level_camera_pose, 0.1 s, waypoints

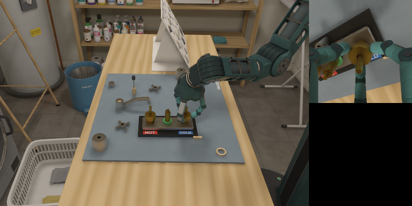R 114 609 752, -4 100 7, 52 8 -85, 38, tips 0 -28 152, 23 13 152, -23 13 152. Base. Camera 680, 0 60 80, 100 -1 0
R529652438496600507552508415038t500500500i500500500m500500500 B500500500

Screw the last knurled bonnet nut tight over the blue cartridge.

R529652438493600505585508448036t500501500i499499500m501500500
